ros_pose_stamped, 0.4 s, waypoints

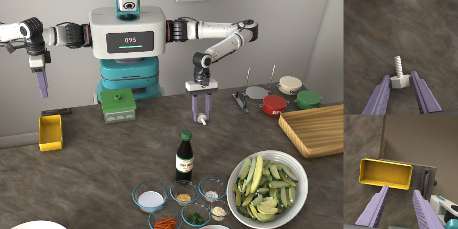R 351 -358 192, 0 0 -100, -100 -7 0, 50. L 402 272 23, 23 1 -97, 6 -100 0, 42. Base. Camera 1623 -128 1022, -77 17 -61, 19 98 3
right_pose: {position: {x: 0.3505, y: -0.3577, z: 0.1919}, orientation: {x: -0.730, y: 0.683, z: 0.000, w: 0.001}}
right_gripper: {position: 0.0504}
left_pose: {position: {x: 0.4020, y: 0.2721, z: 0.0230}, orientation: {x: -0.993, y: -0.032, z: -0.114, w: 0.004}}
left_gripper: {position: 0.0422}
base: {forward: 0.0000, left: 0.0000, turn_left: 0.000}

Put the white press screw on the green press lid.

right_pose: {position: {x: 0.3507, y: -0.3575, z: 0.1916}, orientation: {x: -0.730, y: 0.683, z: -0.001, w: 0.000}}
left_pose: {position: {x: 0.4001, y: 0.2674, z: 0.0421}, orientation: {x: -0.993, y: -0.037, z: -0.109, w: 0.001}}
left_gripper: {position: 0.0322}
